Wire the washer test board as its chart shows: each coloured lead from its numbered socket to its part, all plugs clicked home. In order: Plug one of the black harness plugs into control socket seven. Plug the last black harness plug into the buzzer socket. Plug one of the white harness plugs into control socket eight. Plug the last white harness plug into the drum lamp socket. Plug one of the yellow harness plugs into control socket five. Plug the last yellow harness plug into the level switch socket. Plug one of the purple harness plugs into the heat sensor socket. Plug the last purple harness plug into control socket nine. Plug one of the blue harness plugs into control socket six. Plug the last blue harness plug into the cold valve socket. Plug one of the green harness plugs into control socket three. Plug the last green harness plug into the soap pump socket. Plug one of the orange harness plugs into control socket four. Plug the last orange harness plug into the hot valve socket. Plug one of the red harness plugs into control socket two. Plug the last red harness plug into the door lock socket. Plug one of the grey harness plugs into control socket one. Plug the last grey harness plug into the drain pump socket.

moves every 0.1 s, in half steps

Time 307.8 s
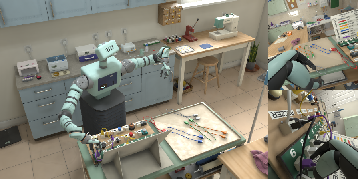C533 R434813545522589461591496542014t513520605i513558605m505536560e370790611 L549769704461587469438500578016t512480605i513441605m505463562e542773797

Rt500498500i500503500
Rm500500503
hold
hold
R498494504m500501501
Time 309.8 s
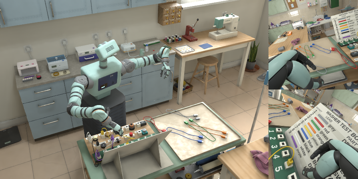C533 R469786560516597519582498443016t513519605i513560605m505537563e388771606 L549769704461587469438500578016t512480605i513441605m505463562e542773797

R559498517525544480500
R559498517523544477500
R558500519520544477500
R558500519519544475500
R558500519518544474500
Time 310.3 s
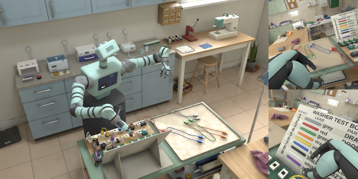C533 R487786564545585525550499414016t513519605i513560605m505537563e392774607 L549769704461587469438500578016t512480605i513441605m505463562e542773797

R558500519515544471500
R558500519512544470500
R556500520509544470500
R557502521507544469500
R554502521505542471500
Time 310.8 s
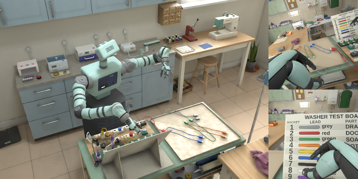C533 R505787569574567508511500401016t513519605i513560605m505537563e399779608 L549769704461587469438500578016t512480605i513441605m505463562e542773797

R548500519502538473500
R537498515500530477500
R524498512499522483500
R512498506498512491500
hold
